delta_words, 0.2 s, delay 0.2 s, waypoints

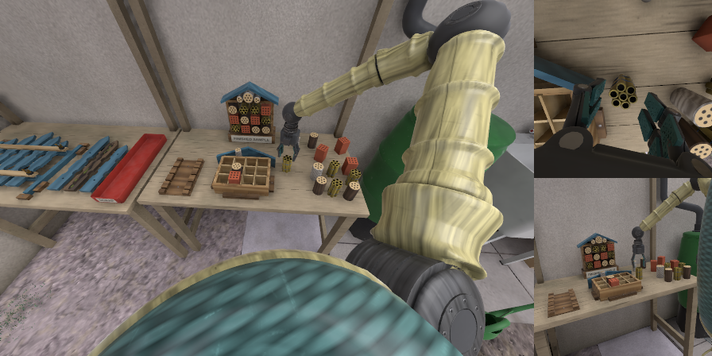R 107 619 690, 0 100 1, 91 0 -41, 66. Head -26 49. Camera 736, 0 76 65, 100 0 0

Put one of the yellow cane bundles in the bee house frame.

R right 1 down 29 ccw 1 E500500
